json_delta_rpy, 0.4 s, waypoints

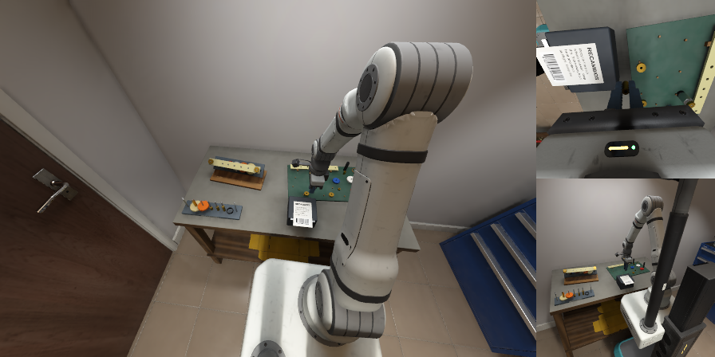R 478 33 115, 0 0 -100, 100 4 0, 11. Base. Head 8 51. Camera -1 160 746, 63 8 -77, 13 -99 0

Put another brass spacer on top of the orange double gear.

{"arm": {"position": {"x": -31.8, "y": 150.6, "z": 12.6}, "rotation": {"roll": 0.2, "pitch": 0.0, "yaw": -0.2}, "grip": 0.00}, "head": {"pan": -0.1, "tilt": 0.0}}
